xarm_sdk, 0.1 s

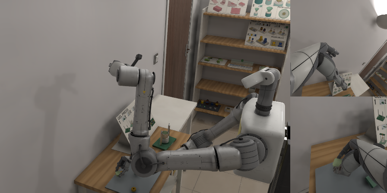R 761 18 60, 39 45 -81, 76 -65 0, 18, tips 15 26 134, 16 73 136, 7 48 73, -11 44 65. L 652 112 767, -4 -89 -45, -98 13 -16, 104, tips 9 10 133, 25 -112 135, 7 -113 135, -11 -113 131. Base. Camera 101 1242 1252, 34 -83 -44, -92 -39 3
right.set_servo_cartesian([761.2, 18.4, 59.7, 179.8, -36.3, 49.7])
right.set_gripper_position(146)
right.move_thumb(14.6, 26.4, 134.0)
right.move_index(16.2, 73.2, 135.8)
right.move_middle(7.4, 47.5, 73.0)
right.move_ring(-10.7, 44.5, 64.7)
left.set_servo_cartesian([651.6, 111.5, 767.1, -160.9, -61.6, -114.3])
left.set_gripper_position(850)
left.move_thumb(8.8, 9.9, 133.1)
left.move_index(24.9, -112.5, 134.8)
left.move_middle(6.5, -112.6, 135.3)
left.move_ring(-11.4, -113.3, 131.3)
base.move(0.0, 0.0, 0.0)

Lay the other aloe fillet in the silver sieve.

right.set_servo_cartesian([749.2, -0.6, 61.7, 179.8, -36.2, 47.2])
right.set_gripper_position(26)
right.move_thumb(14.6, 30.2, 133.2)
right.move_index(16.7, 68.9, 135.1)
right.move_middle(7.3, 47.6, 73.3)
right.move_ring(-10.7, 44.8, 64.1)
